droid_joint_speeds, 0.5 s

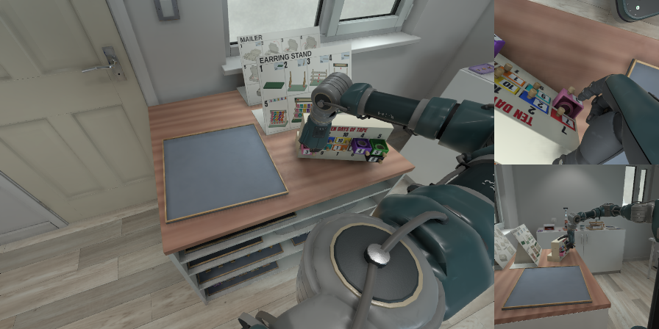R joints 84 115 -94 109 -103 70 51, 290 -625 956, 47 -65 -60, -35 49 -80, 61, tips 15 -5 124, 15 98 125, 7 44 75, -10 40 66, -22 39 60. Torso joints 699. Base. Head -50 48. Camera 101 -67 1419, 43 -51 -74, -77 -64 0

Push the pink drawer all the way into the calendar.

[-0.03, 0.01, -0.12, 0.04, -0.14, -0.20, 0.10, 0.36, 0.000, 0.000, 0.000, 0.000, 0.000, 0.000, 0.000, 0.000, 0.000, 0.000, 0.000, 0.000, 0.000, 0.000, 0.000, 0.000, 0.000, 0.000, 0.000, 0.00, 0.00]
